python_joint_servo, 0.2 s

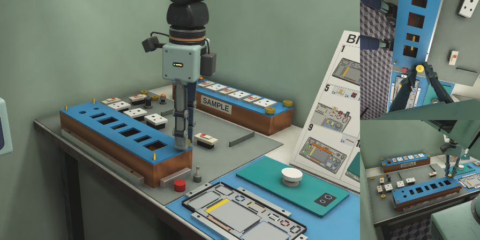R joints -39 68 -76 122 -102 -67 163, 413 -123 881, 0 1 -100, 88 47 0, 25. Torso joints 391. Base. Camera -69 -619 1200, 64 67 -38, 73 -68 2
arm.servo_j([-0.678, 1.191, -1.321, 2.135, -1.777, -1.175, 2.851])
arm.gripper.move(0.025)
torso.move(0.391)
base.move(0.000, 0.000, 0.000)

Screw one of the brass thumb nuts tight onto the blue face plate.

arm.servo_j([-0.674, 1.191, -1.320, 2.128, -1.783, -1.176, 2.853])
arm.gripper.move(0.038)
